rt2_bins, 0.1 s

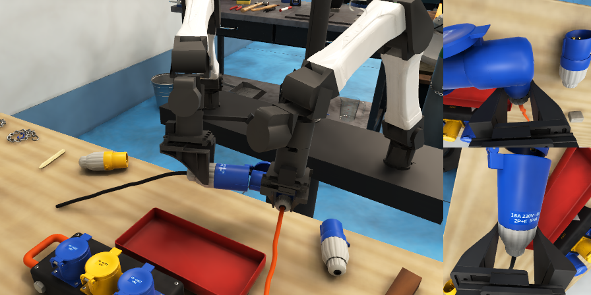R 447 -12 111, 24 11 -96, 85 45 27, 53. L 417 157 91, 21 1 -98, -33 94 -6, 33. Camera 979 402 578, -70 -50 -51, -58 81 0

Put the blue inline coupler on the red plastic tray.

0 128 128 128 128 128 128 108 129 126 128 129 128 128 177
